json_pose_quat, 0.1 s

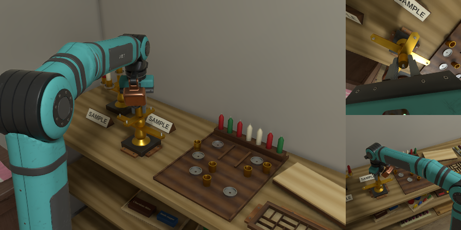R 604 340 153, 0 0 -100, 71 -70 0, 26. Camera -79 -537 782, 60 62 -51, 71 -70 -2
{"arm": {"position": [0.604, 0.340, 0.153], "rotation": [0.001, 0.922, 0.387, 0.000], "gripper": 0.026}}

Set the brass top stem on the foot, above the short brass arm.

{"arm": {"position": [0.603, 0.339, 0.152], "rotation": [0.001, 0.798, 0.603, 0.000], "gripper": 0.041}}
